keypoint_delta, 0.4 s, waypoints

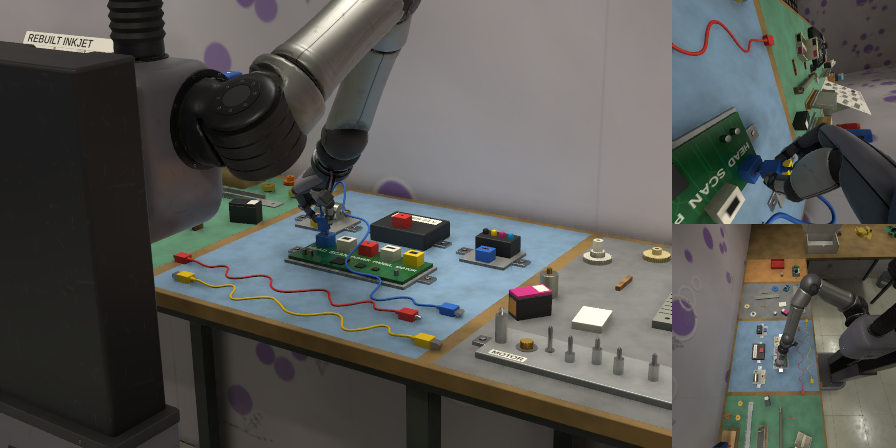R -40 551 1653, 25 90 35, -81 0 58, 6, tips 12 27 104, 13 53 106, 5 37 57, -8 35 51. Base. Camera 611, -1 32 95, 100 3 0

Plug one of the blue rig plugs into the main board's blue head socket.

R523490530455522444465522438t501505499i501494499m500500499r500500500 B500500500
